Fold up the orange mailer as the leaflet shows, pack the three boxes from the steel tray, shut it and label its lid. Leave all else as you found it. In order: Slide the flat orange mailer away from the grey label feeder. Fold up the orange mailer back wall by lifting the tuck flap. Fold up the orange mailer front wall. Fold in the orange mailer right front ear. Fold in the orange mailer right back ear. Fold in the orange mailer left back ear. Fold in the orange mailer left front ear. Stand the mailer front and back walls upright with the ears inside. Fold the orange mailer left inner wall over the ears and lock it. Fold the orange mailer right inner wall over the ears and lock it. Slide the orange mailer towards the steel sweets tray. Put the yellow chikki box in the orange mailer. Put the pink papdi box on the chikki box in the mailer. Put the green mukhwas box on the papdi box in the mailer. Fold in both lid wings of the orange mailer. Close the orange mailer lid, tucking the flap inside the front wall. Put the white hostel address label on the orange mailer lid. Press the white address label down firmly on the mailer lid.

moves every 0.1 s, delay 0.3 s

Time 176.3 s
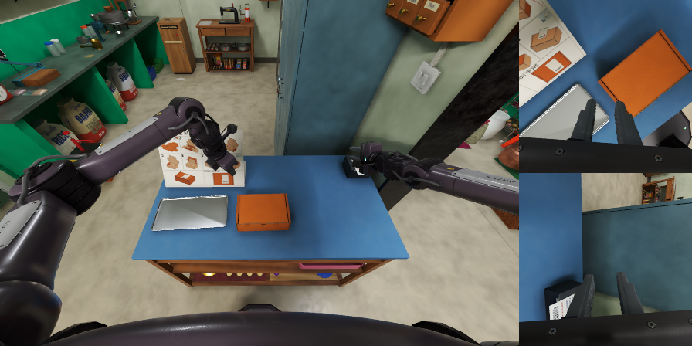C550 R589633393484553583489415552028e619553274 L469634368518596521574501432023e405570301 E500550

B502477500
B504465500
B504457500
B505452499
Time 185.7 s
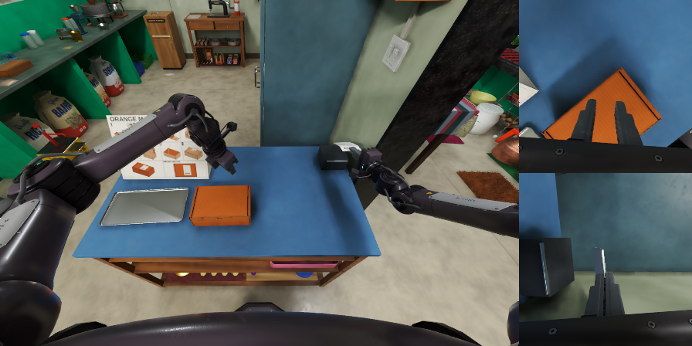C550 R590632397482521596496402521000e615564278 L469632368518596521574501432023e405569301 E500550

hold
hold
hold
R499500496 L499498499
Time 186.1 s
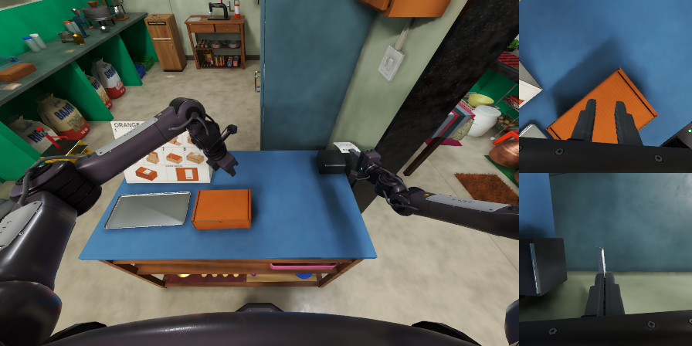C550 R590634397481521596496402521000e614565279 L469635368518596521574501432023e405570301 E500550

R499512481
R498525466
R496530460e503517487
R491526462e501517490
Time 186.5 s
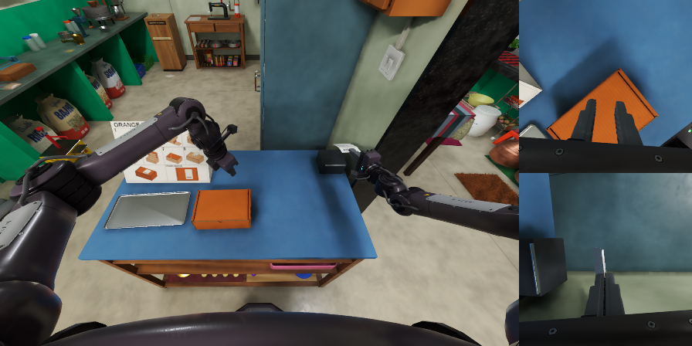C550 R590634397481521596496402521000e614565278 L469635368518596521574501432023e405570301 E500550

R481520468
R470513475
R459507480
R452502483
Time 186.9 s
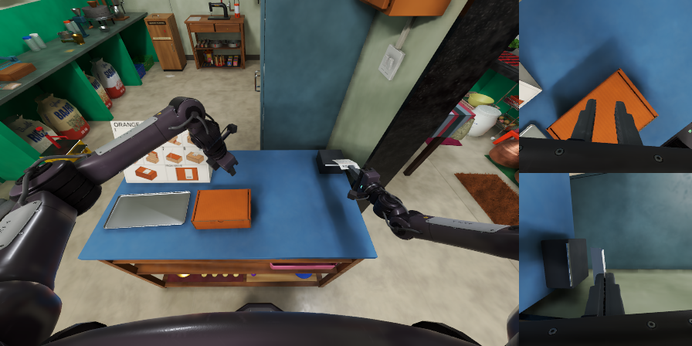C550 R588646382482521596496402521000e616570273 L469634368518596521574501432023e405570301 E500550

R449500485e490509511
R448499486501499500500e487510515 L497501498
R449499486e485513515 L485509497e491496496
R449499485e483515513 L472519496e482497490
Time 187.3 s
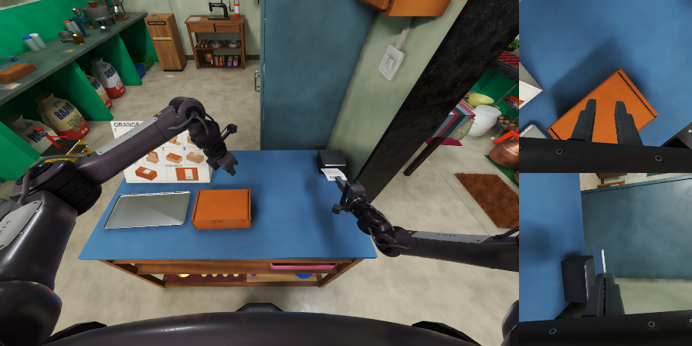C550 R572650372482521596496402521000e614574273 L469634368518596521574501432023e405570301 E500550

R448499485e481516514 L465523496e481503487
R448499485e478518514 L465525494e483507486
R448500486e476519513 L466525495500501499500
R449500486e472520513 L466524496
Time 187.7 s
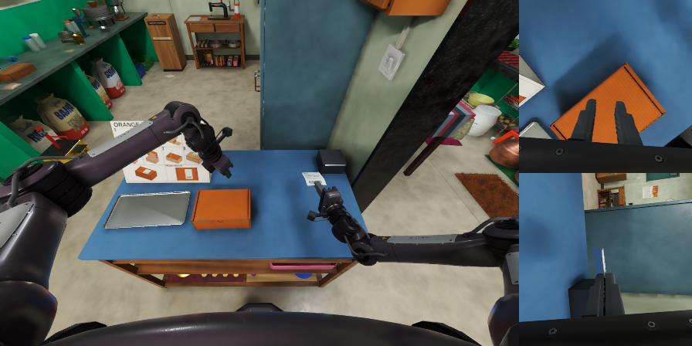C550 R550650366481520596496402520000e608580279 L463639368518596521574501433023e400569298 E500550

R450500486e470521512 L466524496
R450499486500499500500e468521510 L469522495
R449499485e465521509 L482514496
R450499485 L494504498
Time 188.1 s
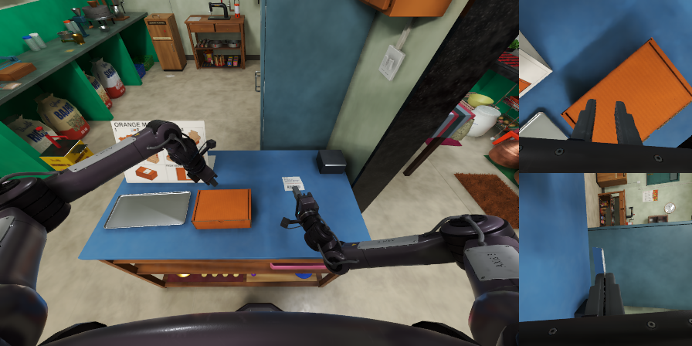C550 R527651360481521596496402520000e598589285 L448650366519596520573500432023e393572292 E500550

R450500485e463526497
R451500485
R451499485
R450499485e459521489
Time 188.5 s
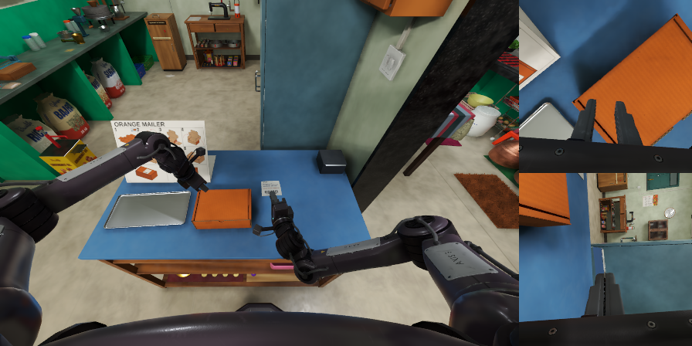C550 R505650354480521596496402520000e584598288 L440657365519596520573500432023e390573288 E500550

R450500485e458520486
R452501486e457513489
R461508492498500500500
R471516498497500499500
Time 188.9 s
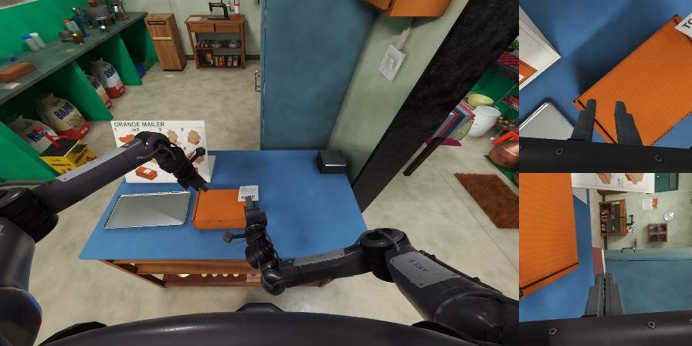C550 R483651348480521596496402520000e566608284 L440656365519596520573500432023e390573288 E500550

R486513500
R497504499499499500500
hold
hold
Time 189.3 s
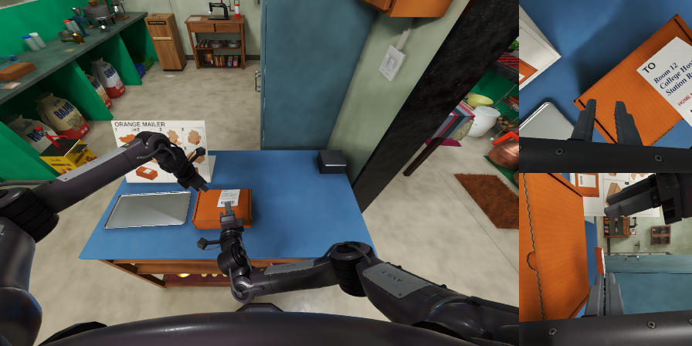C550 R465655345481523595495403522000e549613280 L440657365519596520573500432023e391573288 E500550

hold
hold
L501498499
R501499500
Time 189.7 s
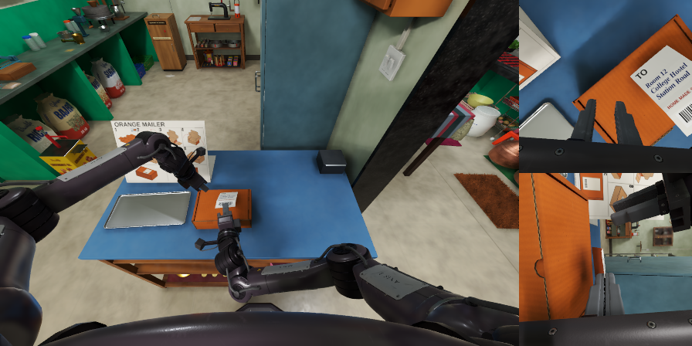C550 R464656345480524595495403523000e548613279 L440656365519596520573500432023e390573288 E500550

hold
hold
hold
R501505499498500500500 L513502498
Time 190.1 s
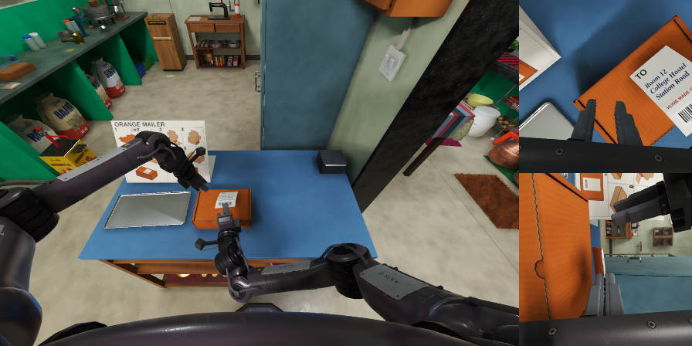C550 R464656345480524595495403523000e549613279 L440656365519596520573500432023e391573288 E500550

R501511499497500500500 L525504498
R502513499497500500500 L531505498
R502512499497500500500 L530505498
R501512499496500499500 L529506498
